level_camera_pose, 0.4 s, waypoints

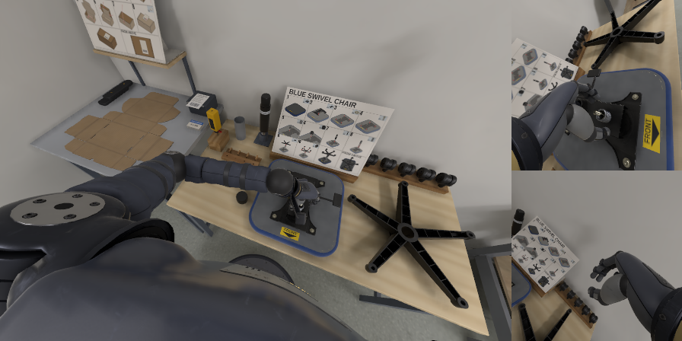R 523 196 222, 1 94 34, 2 -34 94, 17, tips 15 31 124, 23 62 125, 6 63 125, -10 40 66, -21 39 60. L 169 588 238, 1 100 -1, -95 1 -31, 62, tips 15 -8 124, 24 -85 125, 6 -86 126, -10 -40 66, -21 -39 60. Base. Head 21 57. Camera 729, 0 84 55, 100 0 0
R631549305501594534502466594017t500500500i500500500m500500500r500500500l500500500 L542647310501600499405501469062t500500500i500500500m500500500r500500500l500500500 B500500500 E500500

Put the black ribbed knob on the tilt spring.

L539637311501600499405501468064t500501500i500499500m500499500 E499500
